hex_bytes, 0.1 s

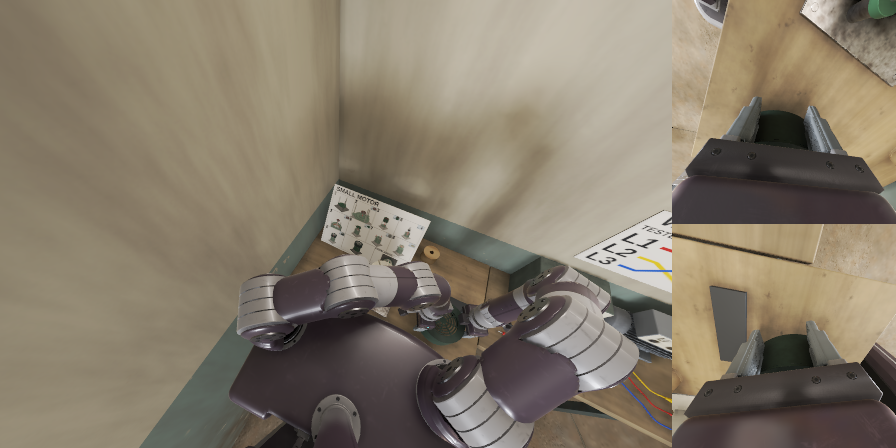R 475 919 162, 1 100 2, -13 2 -99, 60. L 310 921 185, 0 100 0, 15 0 99, 61. Base. Camera 971, 0 83 56, 100 0 0

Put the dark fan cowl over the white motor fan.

7DE7EE6EE8008008005CA82280C6F38008008005B7800800800
